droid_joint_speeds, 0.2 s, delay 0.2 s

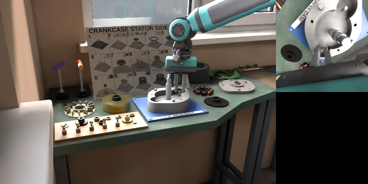R joints 24 1 114 0 65 66, 585 -230 56, 0 0 -100, 100 0 0, 16. Base. Camera 611 690 396, 14 -92 -36, -99 -14 -1

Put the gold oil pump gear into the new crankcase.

[-0.36, -0.24, 0.20, 0.00, 0.04, 0.36, 0.75, 0.000, 0.000, 0.00]
